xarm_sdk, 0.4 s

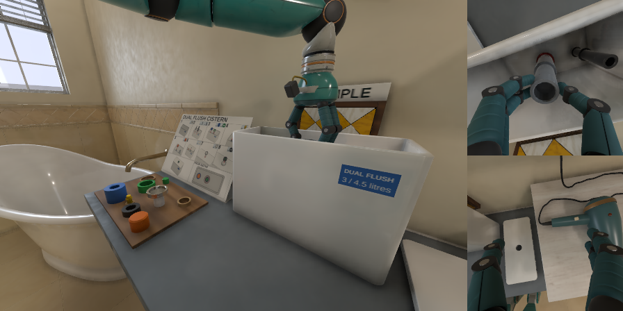R 457 -246 1115, 58 -1 -81, -2 -100 0, 126, tips 0 -75 146, 12 74 147, -12 74 147. L 540 200 996, 2 -1 -100, 26 97 -1, 32, tips 0 26 145, 12 -23 146, -12 -24 146. Base. Head 46 17. Camera 173 67 1079, 67 68 -30, 72 -70 0
right.set_servo_cartesian([456.8, -246.3, 1114.9, -179.9, -35.6, -1.1])
right.set_gripper_position(850)
right.move_thumb(0.0, -75.0, 145.6)
right.move_index(11.5, 73.7, 146.7)
right.move_middle(-11.5, 73.6, 146.7)
left.set_servo_cartesian([540.0, 199.7, 995.7, -179.5, 1.0, 164.8])
left.set_gripper_position(217)
left.move_thumb(0.0, 25.7, 144.7)
left.move_index(11.5, -23.4, 145.8)
left.move_middle(-11.5, -23.6, 146.0)
base.move(0.0, 0.0, 0.0)
head.move(45.7, 17.2)

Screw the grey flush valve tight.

right.set_servo_cartesian([457.1, -246.5, 1114.9, -179.9, -35.6, -1.1])
right.move_thumb(0.0, -74.9, 145.6)
right.move_index(11.5, 73.6, 146.8)
left.set_servo_cartesian([541.8, 198.3, 995.4, -180.6, 1.0, 114.4])
left.set_gripper_position(116)
left.move_thumb(0.0, -4.8, 130.9)
left.move_index(11.5, 0.4, 137.0)
left.move_middle(-11.5, -0.6, 137.6)
base.move(0.1, 0.0, 0.0)
head.move(45.6, 17.2)
